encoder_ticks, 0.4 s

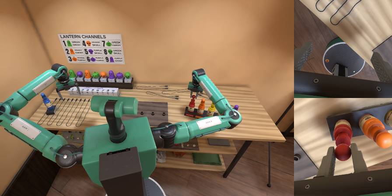R joints 86 90 -70 100 -87 107 -137, 440 -607 194, -1 0 -100, -54 -84 1, 28. L joints 127 52 -107 98 -66 99 -118, 558 308 303, 0 0 -100, 29 -96 0, 110. Torso joints 554. Base. Camera -415 -48 1010, 74 -15 -65, -22 -97 -2
3031,3078,1253,3190,1059,3261,492,28,3489,2640,831,3166,1293,3175,706,110,554,0,0,2048

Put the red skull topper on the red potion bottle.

3021,3082,1247,3195,1058,3245,492,0,3489,2640,831,3166,1293,3175,706,110,554,0,0,2048
